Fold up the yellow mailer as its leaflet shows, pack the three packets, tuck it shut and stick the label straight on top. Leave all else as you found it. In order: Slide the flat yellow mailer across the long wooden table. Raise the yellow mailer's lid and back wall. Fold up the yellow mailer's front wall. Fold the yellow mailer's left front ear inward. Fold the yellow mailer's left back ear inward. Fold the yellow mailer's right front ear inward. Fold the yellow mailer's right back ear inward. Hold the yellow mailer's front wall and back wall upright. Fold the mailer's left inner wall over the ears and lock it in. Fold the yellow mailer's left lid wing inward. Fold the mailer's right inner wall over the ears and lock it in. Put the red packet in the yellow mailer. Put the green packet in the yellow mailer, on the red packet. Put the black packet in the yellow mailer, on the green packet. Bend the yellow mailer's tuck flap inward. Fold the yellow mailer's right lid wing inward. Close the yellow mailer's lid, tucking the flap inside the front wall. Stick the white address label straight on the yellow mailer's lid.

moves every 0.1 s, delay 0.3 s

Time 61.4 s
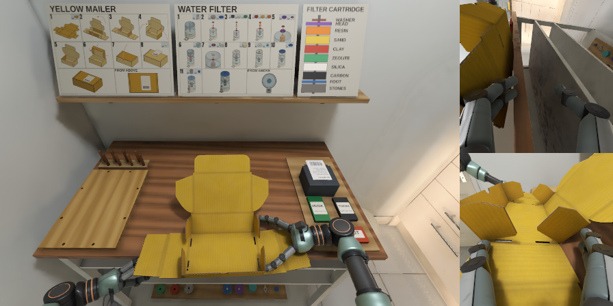C541 R531666329404529503502496600126t500419643i512577645m488577645e579632250 L434686314586525544478597489062t500539646i512462647m488457647e401625225 E500541

R495476500527487495500t500503501i500496501m500497501 Lm500527501
R493478499527487495500t500514505i500487503m500489504 Lm500535500
R491479498527487495500t500505500i500497500m500496500 Lm500541499
R487481497527488496500t500506502i500497501m500495501 Lm500545498
R485482497527487496500t500497498i500503498m500502498 Lm500549496
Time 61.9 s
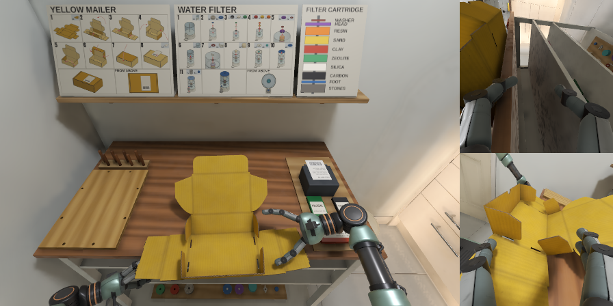C541 R533655328407535498483460590126t500425645i512572647m488573646e584631250 L433692314587523544479597490072t500539646i512462647m488437645e404628231 E500541

R483484497527487495500t500502500i500498500m500499500 Lm500553494
R483484498527487495500t500512502i500491501m500491502 Lm500556492
R483485497526488495500t500501499i500501499m500500499 Lm500559490
R483485497526488495500t500508501i500495501m500494501 Lm500560489
R482485497527487495500t500496497i500502498m500502498 Lm500560488
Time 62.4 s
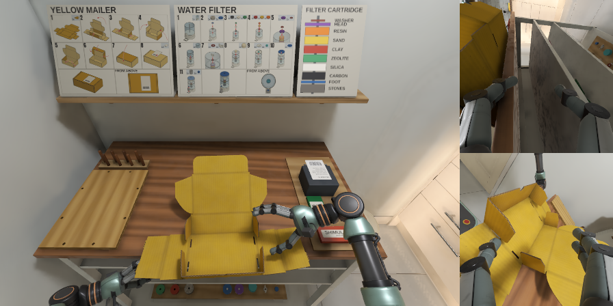C541 R526645326411546497459424550115t500433647i512565648m488566648e580632251 L433691315587522545479597491070t500539646i512462647m488440646e404628232 E500541

R484486497525488495500t500503500i500497500m500497500 Lm500560488
R489490499516492497500t500516501i500487501m500488501
R496496500506497499500t500498499i500502499m500501499
hold
hold
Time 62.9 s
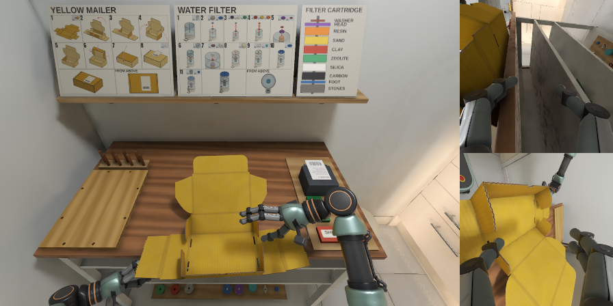C541 R519638325416554501446416507106t500438647i512561647m488562647e571634251 L433691315587522545480598492069t500539646i512462647m488442646e404628232 E500541

Rt500495499
Ri500501500
R499500502
R498501503
hold
hold
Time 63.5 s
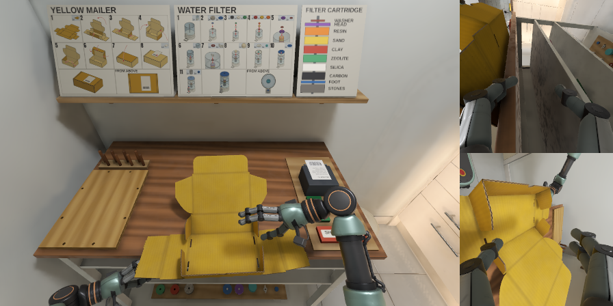C541 R518637325416554501446416501109t500436646i512563647m488562647e569634251 L433691315587521545480598492069t500539646i512462647m488442646e404628232 E500541

hold
hold
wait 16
R480508502500496500500 L500504498
R461517502500492500500 L500497497
R454528502500492500500 L499494497
